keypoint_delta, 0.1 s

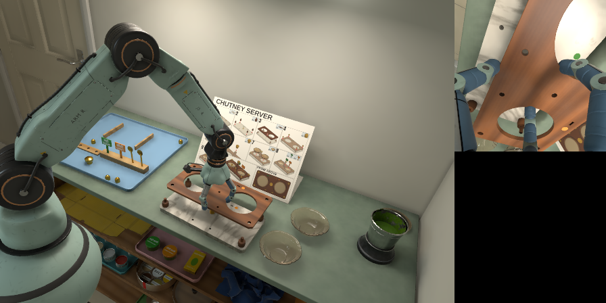R 9 750 818, -1 100 0, 52 0 86, 82, tips 0 -50 146, 42 24 146, -41 24 146. Base. Camera 831, 4 56 83, 100 -7 0

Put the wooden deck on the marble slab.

R501504498509501512494500487t500527494i464481488m535480487 B500500500
